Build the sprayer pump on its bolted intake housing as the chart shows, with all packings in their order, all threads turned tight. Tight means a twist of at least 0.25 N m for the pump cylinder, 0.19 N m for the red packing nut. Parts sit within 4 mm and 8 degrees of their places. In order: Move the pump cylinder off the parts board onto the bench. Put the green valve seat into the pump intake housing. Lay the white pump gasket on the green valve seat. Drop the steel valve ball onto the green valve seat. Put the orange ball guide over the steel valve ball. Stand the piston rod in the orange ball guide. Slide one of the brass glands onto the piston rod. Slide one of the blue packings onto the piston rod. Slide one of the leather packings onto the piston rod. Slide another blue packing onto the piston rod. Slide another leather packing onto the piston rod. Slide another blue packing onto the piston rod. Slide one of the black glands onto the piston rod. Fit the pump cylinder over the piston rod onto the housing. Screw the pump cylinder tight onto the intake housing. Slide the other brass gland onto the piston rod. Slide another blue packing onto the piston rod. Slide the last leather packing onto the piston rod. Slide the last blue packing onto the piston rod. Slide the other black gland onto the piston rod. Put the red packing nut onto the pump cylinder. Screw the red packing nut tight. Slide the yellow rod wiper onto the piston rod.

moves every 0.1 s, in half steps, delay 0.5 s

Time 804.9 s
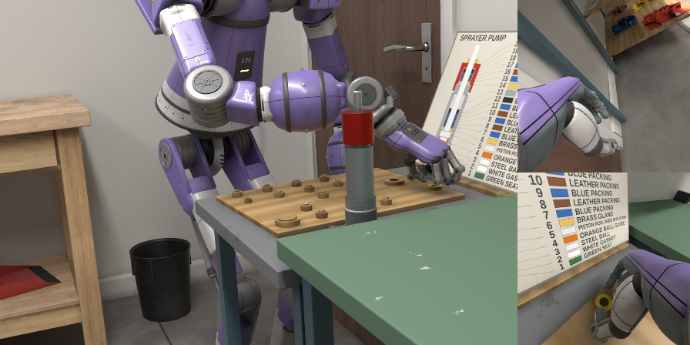C513 R577582566523594525574500433022t517521606i517572608m506544574r490541566e472534577 L566671677500600500439500579034t515478624i521428625m504429626r488428622e551551717

Rt501502500i501495500
Rt500499500i500499500
Rt500502498i500497498m500500499r500500499
Rt500505498i501495497m500500497r500500497
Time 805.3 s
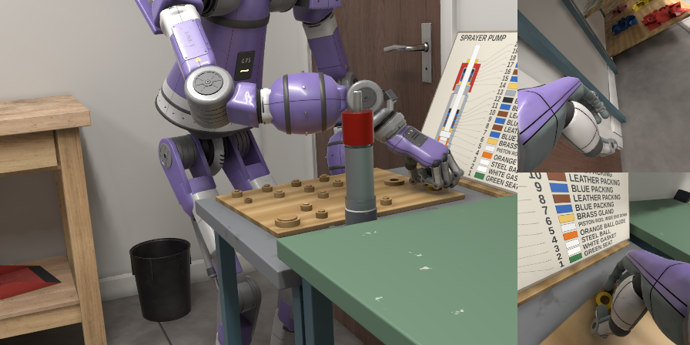C513 R577584566523594525574500433013t517526606i517566608m506544574r490541566e473534577 L566671677500600500439500579034t515478624i521428625m504429626r488428622e551551717

R500496500
R500482500t500506498i501494498m500500497r500500497
R496464493i501493497m500500497r500500497
R482442476m500500497
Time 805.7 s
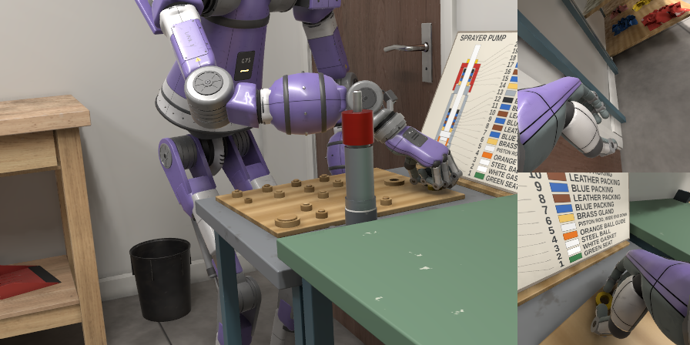C513 R577584566523594525574500433012t517526607i518563608m506543574r490541566e473534577 L566671677500600500439500579034t515478624i521428625m504429626r488428622e551551717

R467426457m500500497r500500497
R457420443
R454420437500498500500m500500497r500501497
R450418432e457450457
